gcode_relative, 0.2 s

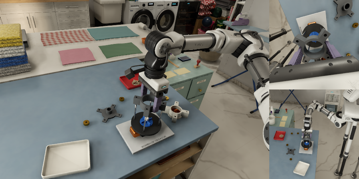R 584 183 167, -1 0 -100, 100 5 -1, 69. Base. Camera 189 476 582, 70 -40 -60, -45 -89 7

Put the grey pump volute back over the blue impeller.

G91 G1 X1.0 Y0.2 Z-5.4 A0.0 B0.0 C0.0 S59.1
